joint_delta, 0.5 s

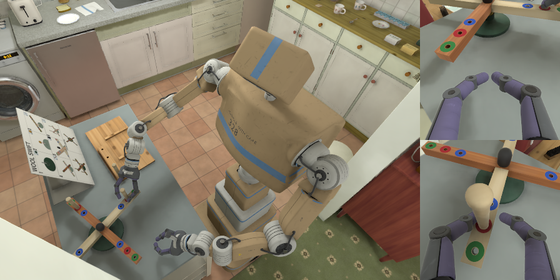R joints 36 28 -31 74 -46 -25 133, 571 -201 86, 59 45 -67, 60 -80 0, 29, tips 0 -23 146, 0 22 147. L joints 29 11 -34 71 -31 -24 115, 536 41 58, 57 -60 -56, -73 -69 0, 3, tips 0 10 146, 0 -9 146. Torso joints 611. Base. Camera 521 375 1100, -35 -49 -80, -82 57 1

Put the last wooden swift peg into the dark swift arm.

R547520495411492547487501t500500500i500500500 L500501500503499498501499t500499500i500500500 B500500500
